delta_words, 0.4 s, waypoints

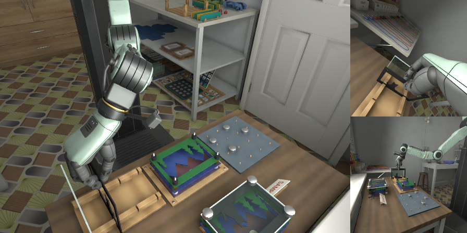R -175 448 341, -1 100 0, -81 0 -59, 0, tips 19 47 148, 30 63 149, 8 63 150, -13 50 68. Base. Camera 1304, 0 61 79, 100 -1 0

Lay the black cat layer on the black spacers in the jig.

R up 10 tipaway 0t503523491i498491497m499487494r500500500 B501500500
